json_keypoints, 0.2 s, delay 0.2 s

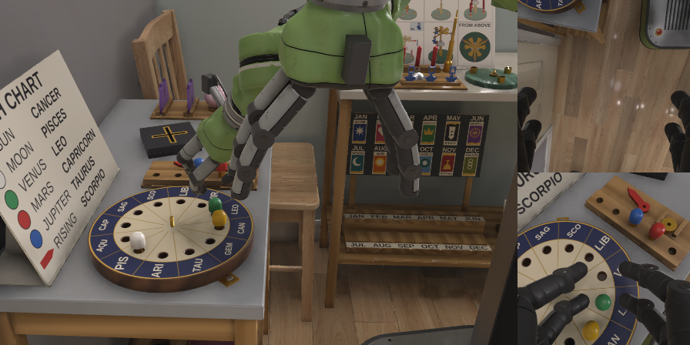R 543 -4 91, 31 -49 -81, -85 -52 0, 30, tips 18 -23 146, 18 23 147, -18 23 147, -18 -23 147. L 453 313 254, 5 -6 -100, -100 2 -5, 126, tips 18 74 147, 18 -74 147, -18 -74 147, -18 74 147. Camera 563 709 474, -12 -87 -47, -99 13 0
{"right": {"points": [506.8, 55.2, 188.8, 564.7, 8.8, 91.3, 522.1, -17.1, 91.1], "thumb": [18.4, -22.9, 146.3], "index": [18.4, 22.9, 146.6], "middle": [-18.4, 23.1, 146.7], "ring": [-18.4, -23.4, 146.6]}, "left": {"points": [446.6, 320.7, 373.2, 380.1, 314.2, 249.6, 525.9, 311.6, 257.6], "thumb": [18.4, 74.0, 146.6], "index": [18.4, -74.1, 146.5], "middle": [-18.4, -74.1, 146.5], "ring": [-18.4, 74.1, 146.5]}}

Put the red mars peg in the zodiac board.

{"right": {"points": [488.8, 2.5, 224.4, 556.4, -24.1, 125.2, 519.8, -63.0, 125.1], "thumb": [18.4, -24.8, 146.3], "index": [18.4, 24.9, 146.6], "middle": [-18.4, 23.9, 146.7], "ring": [-18.4, -23.9, 146.5]}, "left": {"points": [445.7, 319.7, 373.9, 379.4, 313.5, 250.2, 525.2, 310.9, 258.4]}}
